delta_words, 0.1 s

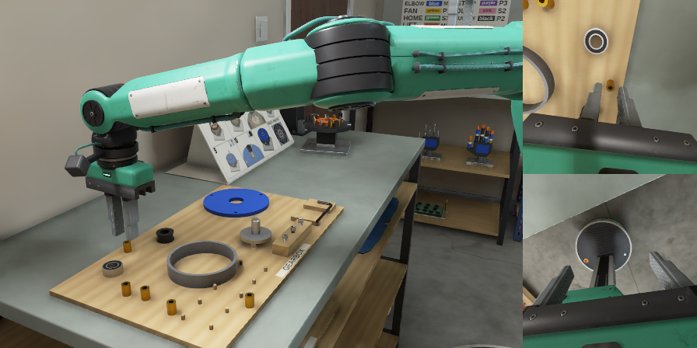R 498 25 1219, 0 100 -1, 62 1 78, 110. L -232 351 709, 0 100 0, -87 0 50, 23. Base. Camera 403, 0 33 94, 100 0 0

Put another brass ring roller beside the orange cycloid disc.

R right 0 L down 2 B500500500
